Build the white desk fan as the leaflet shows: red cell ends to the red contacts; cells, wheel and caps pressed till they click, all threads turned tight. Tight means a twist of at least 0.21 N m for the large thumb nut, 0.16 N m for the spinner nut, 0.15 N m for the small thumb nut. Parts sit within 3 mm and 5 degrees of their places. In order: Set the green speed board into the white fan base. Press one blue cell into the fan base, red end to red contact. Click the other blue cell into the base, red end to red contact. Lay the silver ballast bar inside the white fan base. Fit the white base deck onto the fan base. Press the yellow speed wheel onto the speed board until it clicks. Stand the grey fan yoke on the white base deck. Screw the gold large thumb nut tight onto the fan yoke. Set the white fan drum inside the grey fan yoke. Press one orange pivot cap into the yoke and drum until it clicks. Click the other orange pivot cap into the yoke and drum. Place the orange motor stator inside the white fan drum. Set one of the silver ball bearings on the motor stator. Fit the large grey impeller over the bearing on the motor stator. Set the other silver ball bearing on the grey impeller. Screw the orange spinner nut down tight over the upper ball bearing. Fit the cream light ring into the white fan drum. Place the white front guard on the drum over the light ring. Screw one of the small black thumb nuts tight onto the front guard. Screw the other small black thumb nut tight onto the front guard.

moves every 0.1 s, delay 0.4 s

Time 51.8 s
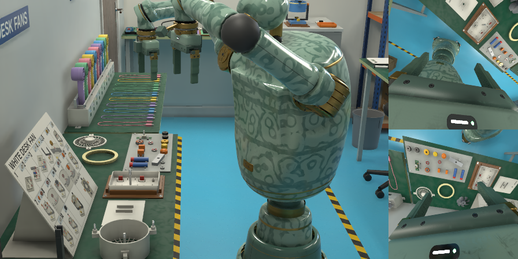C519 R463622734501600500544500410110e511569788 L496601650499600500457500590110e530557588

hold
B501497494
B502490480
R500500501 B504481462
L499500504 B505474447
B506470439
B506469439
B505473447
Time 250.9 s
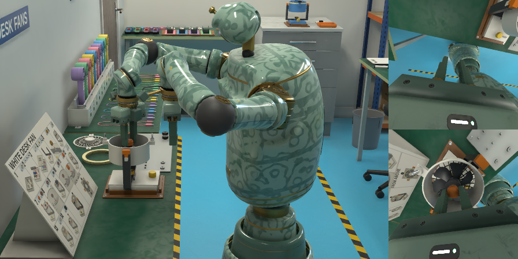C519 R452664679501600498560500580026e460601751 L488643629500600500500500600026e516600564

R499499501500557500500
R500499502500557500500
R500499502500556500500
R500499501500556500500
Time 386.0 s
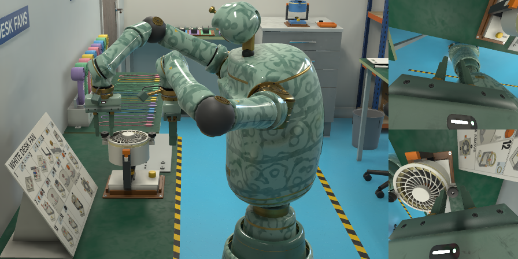C519 R432657678501600499401501484033e467580739 L488643629500600500500500600026e516601564

R501500501500448500500
R501500500500448500500
R500500500500448501500
R500500500500448501500
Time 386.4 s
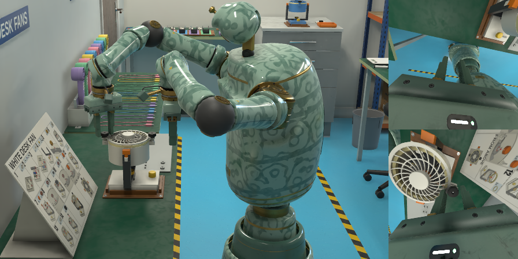C519 R432657678501600499423500436033e465585741 L488643629500600500500500600026e516601564

R501500501501447500500
R501500501501447500500
R501500500500448500500
R500500500500448500500
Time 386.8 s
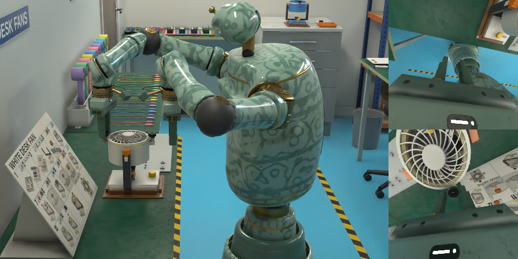C519 R432657678500600499489499401033e462592744 L488643629500600500500500600026e516601564

R500500500500448500500
R501500500500448500500
R501500500500448500500
R501500500500447501500
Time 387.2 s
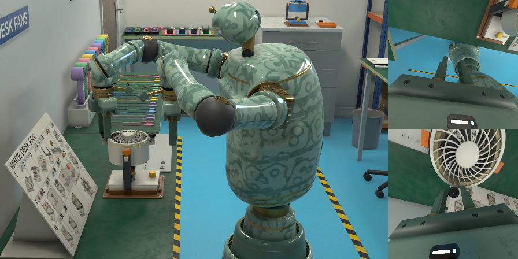C519 R432657678501600499561499421033e460599746 L488643629500600500500500600026e516601564

R501500500500447501500
R501500500501448500500
R500500500501448500500
R500500500500448500500
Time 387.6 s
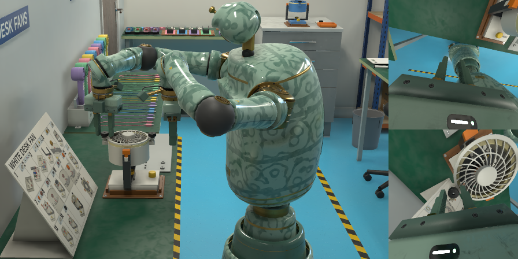C519 R432657678501600499599499486033e459606746 L488643629500600500500500600026e516601564

R501500500500448500500
R501499500500448500500
R501499500500448500500
R501500500500448501500
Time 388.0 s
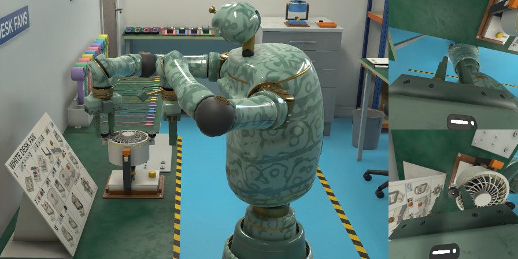C519 R432657678501600499581500559033e458613745 L488643629500600500500500600026e516601564

R501500500500451501500
R501500500500469500500
R501500500500488500500
hold
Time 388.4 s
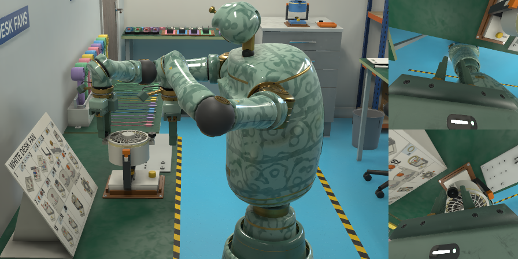C519 R432657678501600499527500596033e458619743 L488643629500600500500500600026e516601564

R500499500500500500467
hold
hold
hold
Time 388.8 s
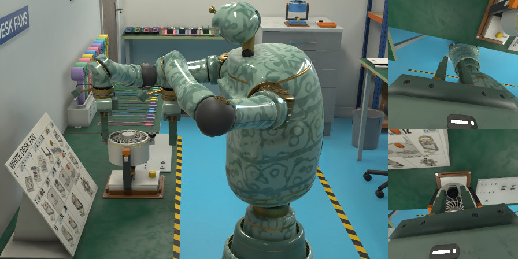C519 R432657678501600499480501598033e459623742 L488643629500600500500500600026e516601564

R501500501500502500500
R501500501500508500500
R501501500500517500500
R500501500500532500500e499494502
R500500500500546500500
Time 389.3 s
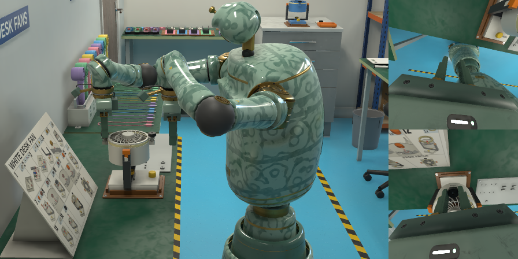C519 R432657678501600499480501598024e459623742 L488643629500600500500500600026e515601564

R501500500500553500500
R501499500500554501500
R501499501500552500500
R500499501499553500500
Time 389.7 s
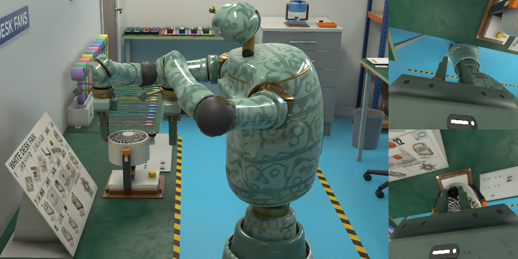C519 R432657678501600499498501600024e458621743 L488643629500600500500500600026e515601564

R500499500499553500500e501487503
R500499500500554500500
R501499500500553500500
R501499500500553500500
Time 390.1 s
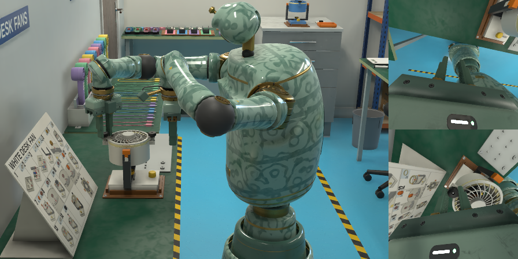C519 R432657678501600499574500567024e458614745 L488643629500600500500500600026e515601564

R500499500500553500500
R500499500499553500500
R500499500499553500500
R501499500500554500500
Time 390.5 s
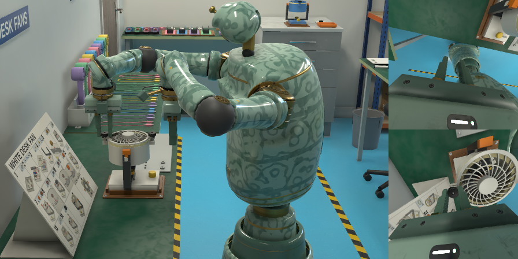C519 R432657678501600499600499495024e459607746 L488643629500600500500500600026e516601564

R501498500500554500500
R501498500500553500500
R501498500499553500500
R500499500499553500500
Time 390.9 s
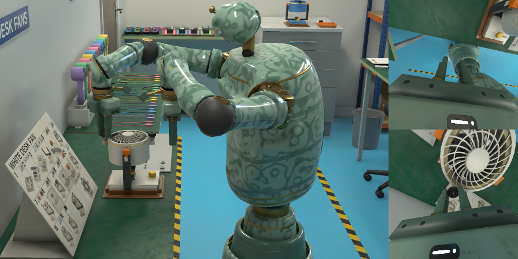C519 R432657678501600499568499427024e460600746 L488643629500600500500500600026e516601564

R500499500500554500500
R500499500500554500500
R501498500500554500500
R500498500499551500500
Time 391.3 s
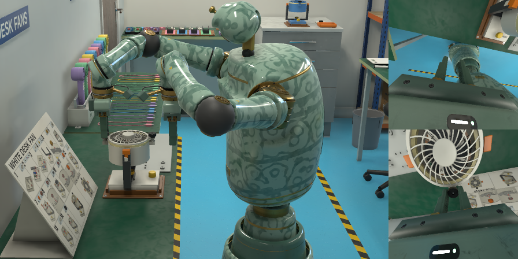C519 R433657678501600499497499400024e461593744 L488643629500600500500500600026e516601564

R500498499500532501500
R500499499500512500500
hold
R500499500
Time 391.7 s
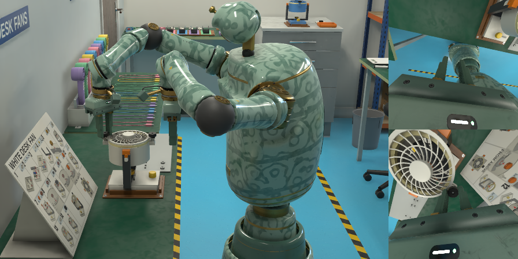C519 R432658678501600499434500424024e464586742 L488643629500600500500500600026e516601564

R500499500500502501500
R500499500500512501500
R500499500500520500500
R500499499500516500500
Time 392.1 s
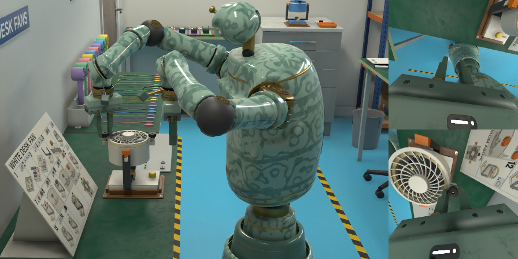C519 R432657678501600499411501455023e465584741 L488643629500600500500500600026e516601564

hold
hold
R500498500499501500500
hold
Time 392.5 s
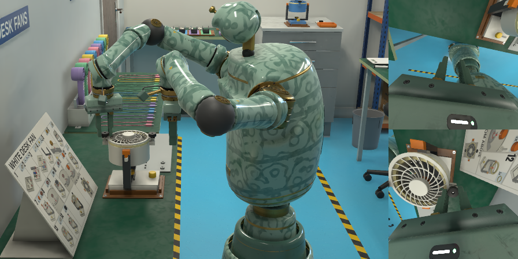C519 R433657679501600499407500464024e466583740 L488643629500600500500500600026e516601564

hold
R500498501
hold
hold
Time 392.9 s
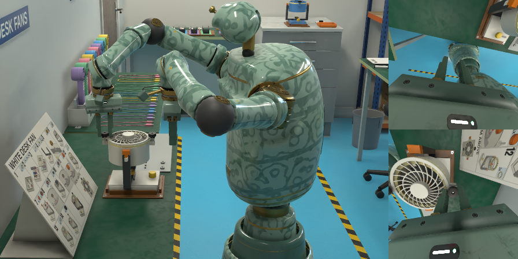C519 R433657678501600499404501474024e466582740 L488643629500600500500500600026e516601564

R500498501500500500510
R500498501500500500509
hold
hold
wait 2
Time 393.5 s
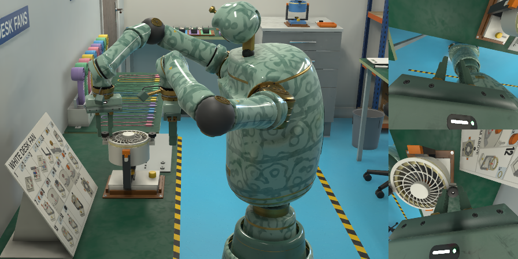C519 R433657678501600499403500474024e466582740 L488643629500600500500500600026e516601564

R501492500
R501484504
R501484519
R502490537
R502497549
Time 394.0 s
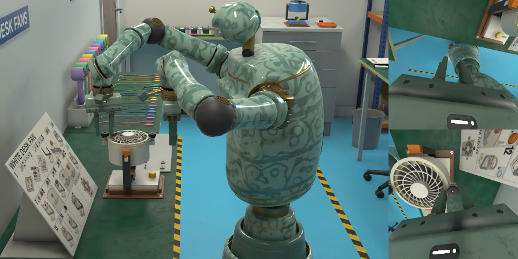C519 R432657679501600499403501474033e466582740 L488643629500600500500500600026e516601564

R502501554
R502503554501500500500
R502504555e512499543
R502504555
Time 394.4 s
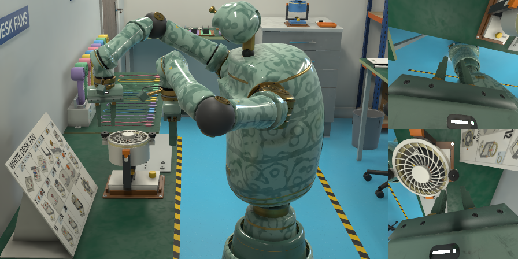C519 R433651689500600499403500474033e468578748 L488643629500600500500500600026e516601564

R502504555
R502504555
R502504555
R503504555e519515539
